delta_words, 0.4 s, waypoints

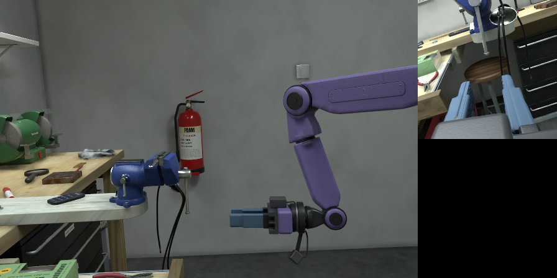R 46 302 808, -99 0 13, 12 11 99, 36. Camera 1135, -1 14 99, 100 5 0

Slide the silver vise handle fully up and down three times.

done
